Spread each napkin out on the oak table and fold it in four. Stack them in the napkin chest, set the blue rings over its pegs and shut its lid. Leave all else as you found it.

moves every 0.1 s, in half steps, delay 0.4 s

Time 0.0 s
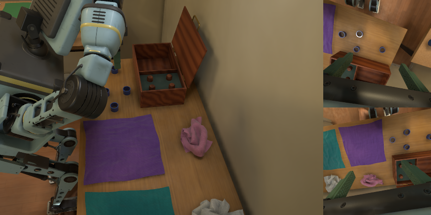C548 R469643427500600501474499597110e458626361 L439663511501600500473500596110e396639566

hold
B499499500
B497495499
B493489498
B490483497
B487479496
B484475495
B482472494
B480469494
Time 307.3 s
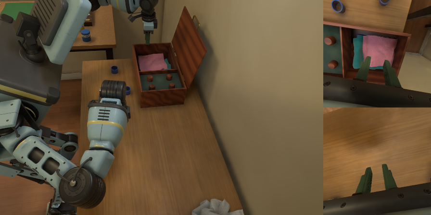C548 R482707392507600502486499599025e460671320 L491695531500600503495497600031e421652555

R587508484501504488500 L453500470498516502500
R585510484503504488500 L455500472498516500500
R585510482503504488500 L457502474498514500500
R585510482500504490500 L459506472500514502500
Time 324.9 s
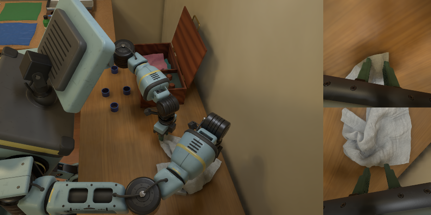C548 R555715368500600500556500583034e500676317 L520744416500600500556500583021e472674473

hold
L500506500500500500497
hold
L500506502500502500497
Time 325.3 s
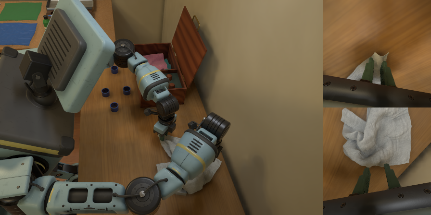C548 R555715368500600500556500583034e500676317 L520745416500600500556500583011e472673473

hold
L498506502500500502500
hold
hold
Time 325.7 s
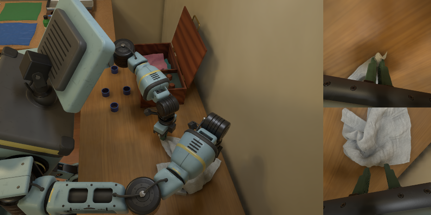C548 R555715368500600500556500583034e500676317 L520745416501600500557500582002e472673473

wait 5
L488500505
L473494513500502500500
L461488518500506500500
L451484518500508500500
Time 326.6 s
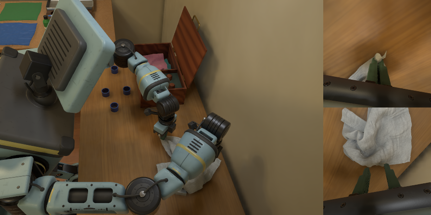C548 R555715368500600500556500583034e500676317 L520744416500600500556500583002e472673473

L447486518500506500500
L445492518500506502500
Re500502500 L443494517500508502500e478486533
L445496516500508500500
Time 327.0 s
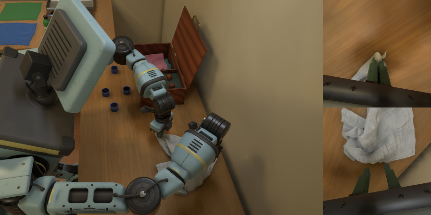C548 R555715368500600500556500583034e500676317 L512742419500600500559500580002e468671480

L443496513500508500500
L445498512500508502500
L457498510
L470500507500504500500
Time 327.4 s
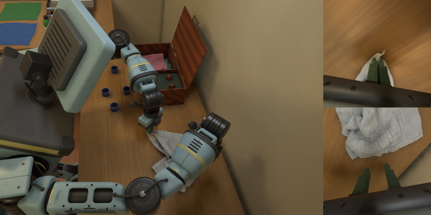C548 R555716368500600500556500583034e500676317 L501741423500600500563500577002e463668488

L484500503
hold
hold
hold
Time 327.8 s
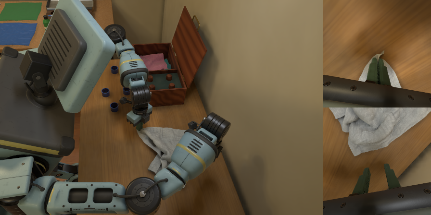C548 R555715368500600500556500583034e500676317 L491740425500600500567500575002e460668493

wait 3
R499502524500494498496
R498504548498486496500
R495508572496480494500
R492512586496476492500
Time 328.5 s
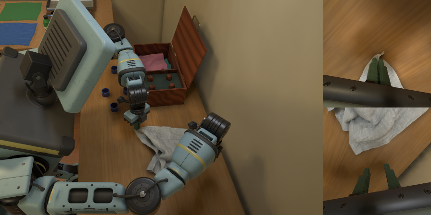C548 R555715368500600500556500583034e500676317 L489741425500600500567500574002e460668494

R492516590496472490500
R492520588496472490500
R490526586496476492500
R490532586496478492500
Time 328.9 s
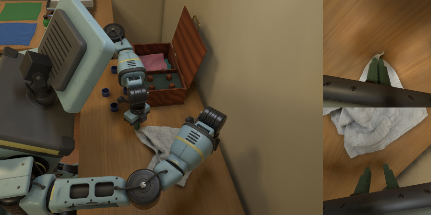C548 R554717380504600498546500589030e499675329 L489741425500600500567500574002e460668494

R490538584498478492500
R488544578500480492500
R491540560500484492500
R494526540500490494500
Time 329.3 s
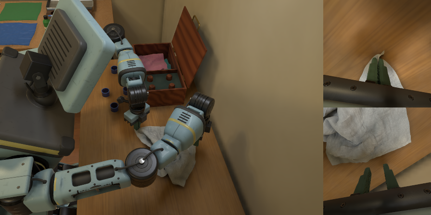C548 R552723402512599497526500597030e496677346 L489741425500600500567500574002e460668494

R497512520
R500504506500498500500
hold
R500500500
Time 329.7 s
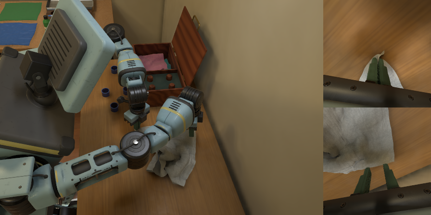C548 R550731416517599498514500599030e490680359 L489741425500600500567500574002e460668494

R500502500
R504516502498500494500
R506532504498500490500
R506538506499500488500
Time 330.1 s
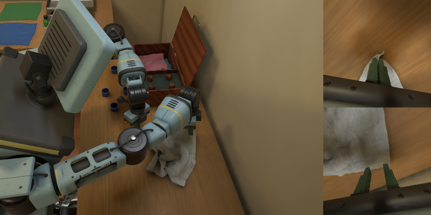C548 R550732416517599498513500599030e489680360 L489741425500600500567500574002e460668494

R508538504499500488500
R506538504499500488500
R506534504501500488500
R504520504
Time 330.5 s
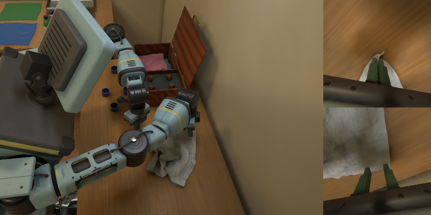C548 R552738417524597497513500599030e490683359 L489741425500600500567500574002e460668494

R502506502
hold
hold
R500504500498500500494
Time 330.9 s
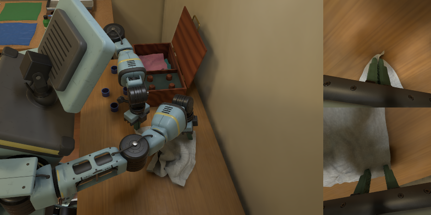C548 R553744418531595496513499599030e490687358 L489740425500600500567500574002e460668494

hold
hold
R502504498500500500494
hold
R500504498500500500494
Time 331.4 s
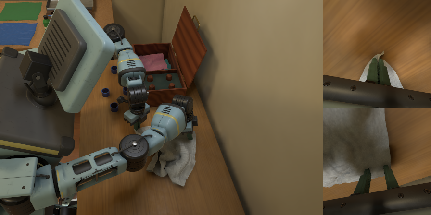C548 R553744418531595496513500599024e490687359 L489741425500600500567500574002e460668494

hold
R500504498498500502496
hold
R500504500500500500497
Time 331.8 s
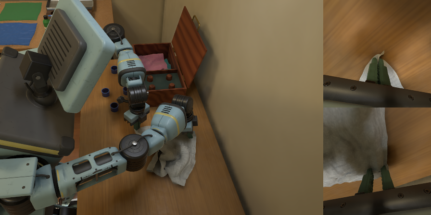C548 R553744418531595496513499599013e490687358 L489741425500600500567500574002e460668494

hold
hold
hold
R500504500500500502497
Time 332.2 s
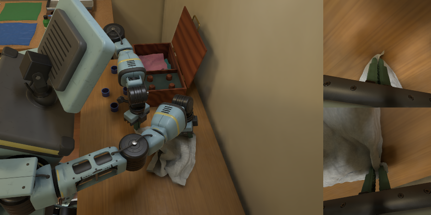C548 R553744418531595496513500599006e490687359 L489741425500600500567500574002e460668494

hold
hold
R500504498498500500500
R500504498498500500497
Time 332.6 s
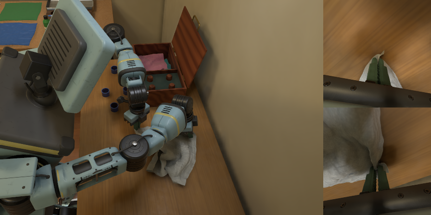C548 R553744418531595496513499599002e490687359 L489741425500600500567500574002e460668494

hold
hold
R498492492500504502504 L500492498
R499478482500506502500 L500482498500502500500
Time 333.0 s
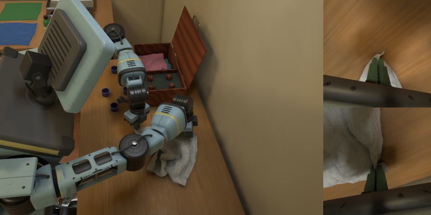C548 R553744418531595496513500599002e490687359 L489741425500600500567500574002e460668494

R499464476500508502500 L500472498500504500500
R495456470500512502500 L498466498500504500500e496478498
R493452468502514502500 L498464498500504502500e496472496
R493452468502514504500 L500462498500504500500e496480498
R494452466500514504500 L500460500500504500500e494484502
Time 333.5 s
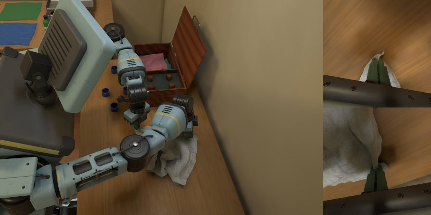C548 R553740415530595495517500599002e492685355 L489737425500600500568500573002e459666494

R492452466500514502500 L500460502500506500500e494478498
R490454463500516502500 L502460500500508500500e494480500
R488456461502520504500 L502458500500510500500
R486458459502522504500 L502460502500510500500
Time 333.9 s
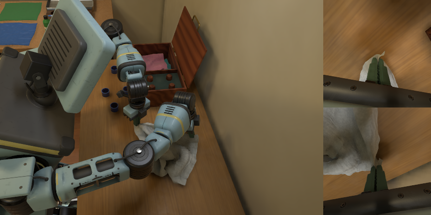C548 R551730409528596493526499597002e496679347 L489729424500600500570500571002e458661494

R484456457502522504500 L504458502500510500500
R482458457502522504500 L504458502500510502500
R482458457502522504500 L504458502500512500500
R480460459502520504500 L504458502500512500500
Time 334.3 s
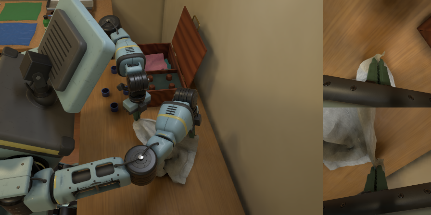C548 R548720400524597490539499592002e498674338 L489720425500600500575500567002e456657494

R478460459502520504500e500462462 L506458502500510500500e498492498
R476460461500522504500e496446462 L506458502500510500500e494480496
R474458463502522504500e494452464 L504458502500510500500e492472494
R471458467502522504500e491454468 L502458502502510500500
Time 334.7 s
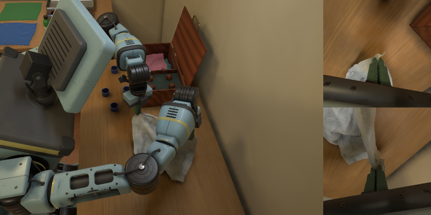C548 R544710391520597488554499584002e499670329 L490711425500600500580500560002e455654494

R471460469502522504500e489456469 L500460502500512500500
R471460471502520504500e487454471 L500458502500512500500
R469458475502518506500e485458473 L498458500500510502500
R467454474502518504500 L498456498500510502500
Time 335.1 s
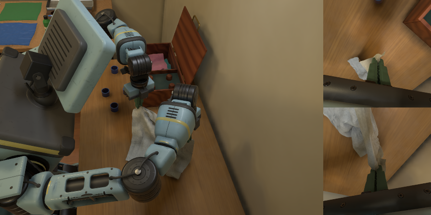C548 R538701382516598487567499574002e498659321 L491701426500600500584500554002e454649493

R465456474502518504500 L496456500500510502500
R463454474504518504500 L494452500500510502500
R461452476504518504500 L494452500498510502500
R461454476502518504500 L494456498498510502500
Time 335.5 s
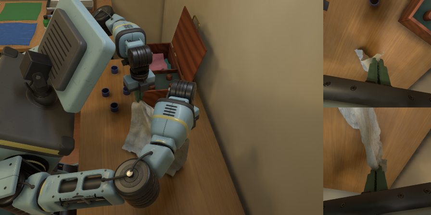C548 R531690376510599487578500562002e495650314 L491691426499600500589501545002e453646492

R459456476502518504500 L492458498500510502500
R457458478502516506500 L492458498500510502500e492476490
R457460478502516506500 L490460498500510502500e492480492
R455464480504518504500 L488464499500510502500e496488494
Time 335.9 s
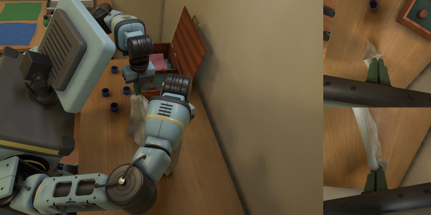C548 R523681371506599488585501552002e492646308 L489681426498600499592503539002e452643490

R453468482504518504500 L488468497500510502500e496488494
R453474484502518504500 L488474497498508502500
R453478486502518504500 L488478497498508502500
R451480488502512506500e485484479 L482482497500508504500
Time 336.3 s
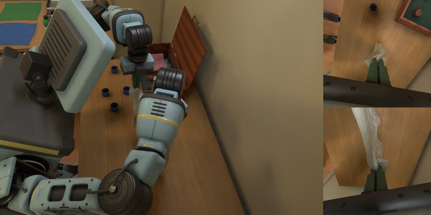C548 R513672366501599490591503541002e489642302 L487672425496600499595504532002e451639489

R449482488502508508500 L476484495500506506500
R447486486502506510500 L470484495500504508500
R445486485502506510500 L462486494498504508500
R441486487502506508500 L454488492498504508500
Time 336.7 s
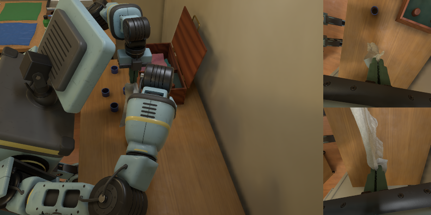C548 R502667363497600492596505528002e486638297 L484667425495600498597506525002e450637488

R441486487502506508500 L450488492500502508500
R439488487502506510500 L444488491500502508500e484488507
R439490487502506510500 L442490491498504508500e482488509
R442494489500506508500 L444492491498504508500
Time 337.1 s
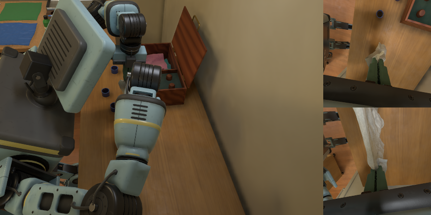C548 R488663359490599494597512523002e483637293 L476663423488599497597512521002e449636488

R448496492500504506500 L448494492500502508500e498504506
R458498492502504506500 L458498494500502506500e508512504
R472498495 L470500497500502504500e506510504
R486498497500500502500 L484500497
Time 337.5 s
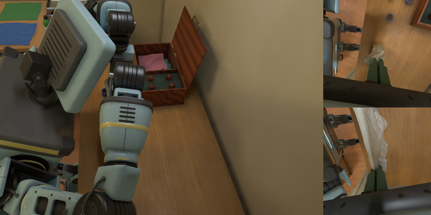C548 R476661357484599495597517520002e480635289 L465661421483599497597517519002e446634490

R496500500 L496500500500500502500
hold
hold
hold
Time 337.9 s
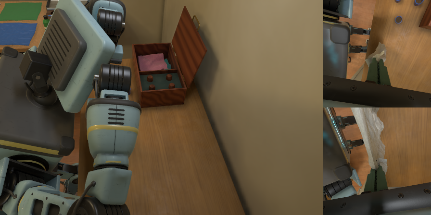C548 R468660356480598497596520518002e479634287 L456661420480598497596520518002e447635490

hold
hold
hold
hold
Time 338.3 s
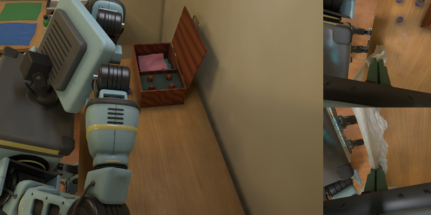C548 R468660356480598496596520518002e479634287 L456661420479598496596521518002e447635490

hold
hold
hold
hold
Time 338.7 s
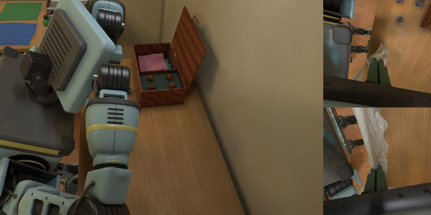C548 R468660356480598496596520518002e479634287 L456661420479598496596521518002e447635490

hold
hold
hold
hold
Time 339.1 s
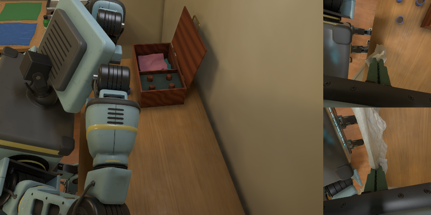C548 R468660356480598496596520518002e479634287 L456661420479598496596521518002e447635490

hold
hold
hold
hold
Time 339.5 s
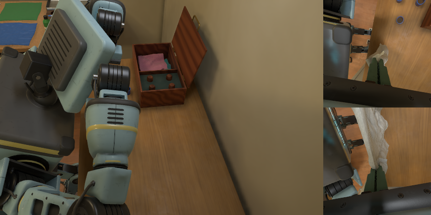C548 R468660356480598496596520518002e479634287 L456661420479598496596521518002e447635490

hold
hold
hold
hold
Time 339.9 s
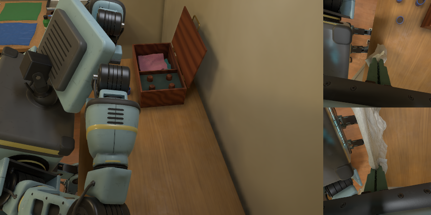C548 R468660356480598496596520518002e479634287 L456661420479598496596521518002e447635490

hold
hold
hold
hold
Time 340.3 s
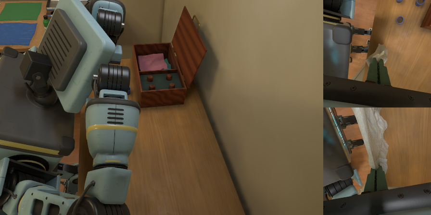C548 R468660356480598496596520518002e479634287 L456661420479598496596521518002e447635490

hold
hold
hold
hold
hold
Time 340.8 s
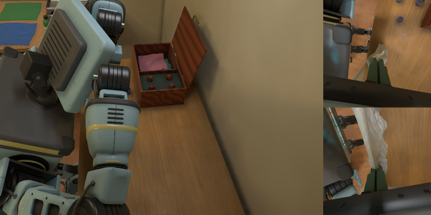C548 R468660356480598496596520518002e479634287 L456661420479598496596521518002e447635490

R500514500 L500514500
R500528500 L500528500
R502538500 L502538502
R504546500 L504546502
R506548500 L506548502
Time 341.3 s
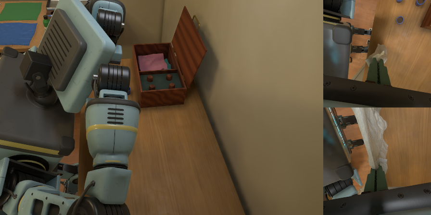C548 R468662356480598496596520518002e479635287 L456662420479598496596521518002e447636491

R508548500 L506548502e504518510
R512546501500500498500 L512546503500500498500
R518542503500500496500 L518542503500500494500
R526540503500500494500 L524540505500500494500
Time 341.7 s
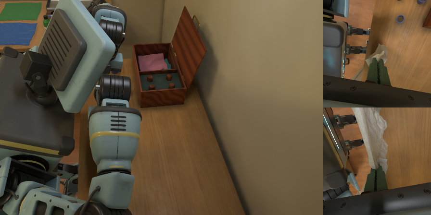C548 R469671356480598496596520517002e481640285 L457671420479598496596521518002e449641493

R530540505500500494500 L530540507502500494500
R536538506498500494500e508512504 L536538508502500494500
R542536506498500494500 L540538508500500494500
R544536508500500494500 L544536508500500494500
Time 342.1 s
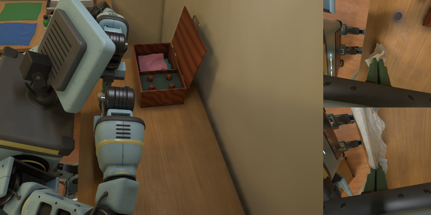C548 R473681357483598496597518517002e484644285 L461681421482598496597518518002e450645495

R546536510500500494500 L548534508e508514500
R548536508500500494500 L548534508502500494500e508512498
R548534508500500494500 L548534510502500492500
R546534508500500492500 L546536510
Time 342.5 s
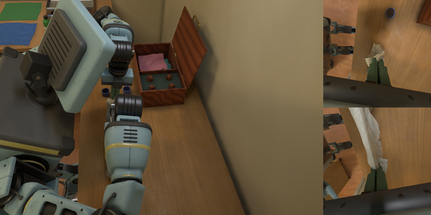C548 R482689358487599496597514517002e486648286 L470689422487599497597514518002e452650495

R546534510500500492500 L546536508500500494500
R542536508498498494500 L544536508
R540536508498500496500 L540536508502500494500
R540536508500500496500 L538536508502500494500
